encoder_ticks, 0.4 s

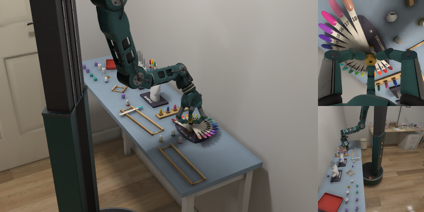R joints -50 8 74 -40 -74 -96, 358 231 836, 0 1 -100, -91 42 1, 27, tips 0 -22 136, 19 11 136, -19 11 136. Torso joints 837. Base. Camera 444 -1397 1870, -12 85 -50, 99 13 -1
1476,2138,2890,1596,1206,951,27,0,-22,136,19,11,136,-19,11,136,837,0,0,2048

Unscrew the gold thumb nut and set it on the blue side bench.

1496,2289,2669,1696,898,1466,29,0,-23,136,19,11,136,-19,11,136,837,0,0,2048
